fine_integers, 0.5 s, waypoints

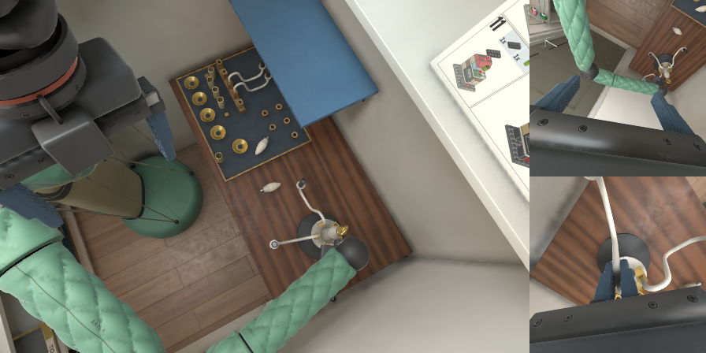R 841 -453 222, -2 -6 -100, -97 24 0, 10. L 464 -317 932, -6 -28 -96, 83 51 -20, 110. Base. Camera 601 -400 1215, 5 24 -97, 99 -11 2
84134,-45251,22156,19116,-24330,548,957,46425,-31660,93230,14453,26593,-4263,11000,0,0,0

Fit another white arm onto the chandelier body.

84126,-45249,20578,19108,-24322,596,0,46356,-31640,93262,14450,26587,-4272,11000,1,3,-1
